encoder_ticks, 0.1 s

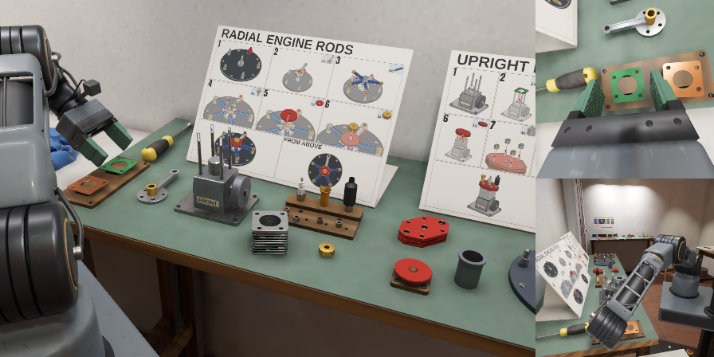R joints -68 59 59 -36 98 -42, 350 431 51, 36 -68 -64, -88 -47 -1, 72. Torso joints 461. Base. Camera -5 -469 488, 57 66 -48, 76 -65 2
1271,2718,2719,1634,3162,1567,72,461,0,0,2048

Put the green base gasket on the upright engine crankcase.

1270,2731,2727,1633,3142,1576,72,462,0,0,2048
